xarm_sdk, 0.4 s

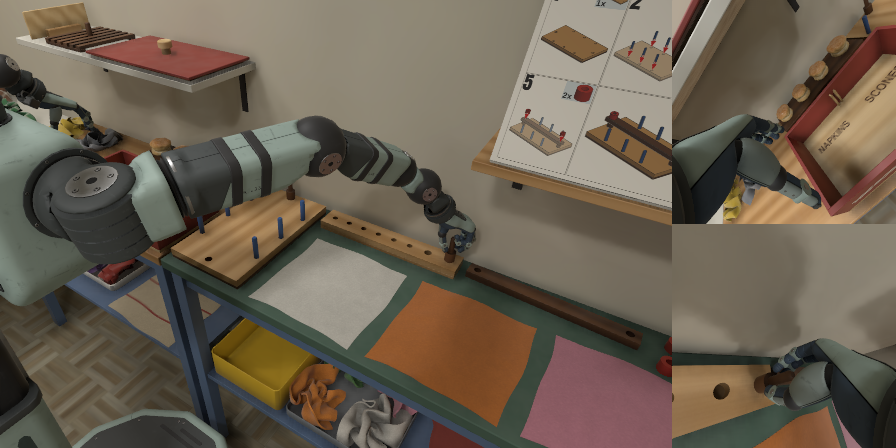R 652 -487 65, 1 0 -100, 70 -71 0, 19, tips 13 24 104, 20 54 106, 5 56 105, -8 34 55. L 361 422 208, 0 0 -100, -100 0 0, 81, tips 13 10 103, 18 -89 104, 3 -89 105, -11 -90 102. Base. Camera -165 -699 694, 69 44 -58, 55 -84 2
right.set_servo_cartesian([652.1, -487.5, 64.6, 179.7, -0.4, 44.5])
right.set_gripper_position(198)
right.move_thumb(12.5, 23.7, 104.3)
right.move_index(19.7, 54.2, 105.5)
right.move_middle(5.3, 55.9, 105.0)
right.move_ring(-8.2, 33.9, 55.3)
left.set_servo_cartesian([360.9, 421.8, 208.4, 179.9, -0.1, -90.0])
left.set_gripper_position(850)
left.move_thumb(12.6, 10.3, 103.3)
left.move_index(17.8, -89.0, 104.3)
left.move_middle(3.4, -89.5, 105.3)
left.move_ring(-10.6, -90.1, 102.1)
base.move(0.0, 0.0, 0.0)

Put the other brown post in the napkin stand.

right.set_servo_cartesian([652.0, -487.4, 64.5, 179.7, -0.4, 44.5])
right.set_gripper_position(41)
right.move_thumb(12.6, 30.5, 104.4)
right.move_index(19.8, 44.3, 105.7)
right.move_middle(5.3, 47.5, 105.1)
right.move_ring(-8.2, 33.9, 55.0)
